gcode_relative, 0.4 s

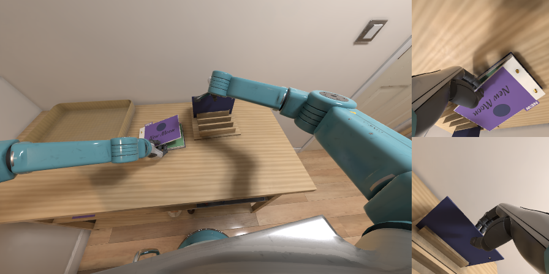R 684 -165 157, 29 -19 -94, 95 -5 30, 21, tips 15 29 125, 21 65 125, 4 65 125. L 541 117 66, 94 -15 -31, 35 31 88, 0, tips 18 -58 114, 21 -69 127, 3 -71 125. Base. Head -11 52. Camera 145 -15 547, 61 -12 -79, -20 -98 0

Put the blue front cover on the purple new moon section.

T1 G91 G1 X0.0 Y0.0 Z0.0 A0.0 B0.0 C0.0 S5.8
T1 M100 (thumb) 0.0 6.7 0.1
T1 M100 (index) 0.0 -6.7 0.1
T1 M100 (middle) 0.0 -6.8 0.1
T2 G91 G1 X1.9 Y0.0 Z-6.4 A0.3 B8.7 C-3.0 S0.0
T2 M100 (index) -0.4 -1.9 0.7
T2 M100 (middle) 1.9 0.2 0.6
